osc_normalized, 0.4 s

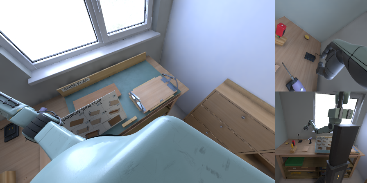R 835 262 394, 17 -4 -98, 53 85 6, 6, tips 23 38 129, 24 75 131, 8 52 89, -13 48 79. Base. Head -52 55. Camera 75 -56 906, 35 -45 -82, -79 -62 0

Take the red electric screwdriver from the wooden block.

[0.003, 0.002, -0.240, 0.000, 0.000, 0.000, 0.89, 0.000, 0.000, 0.000, 0.000, 0.000, 0.000, 0.000, 0.000, 0.000, 0.000, 0.000, 0.000, 0.000, 0.000, 0.000, 0.000, 0.000]
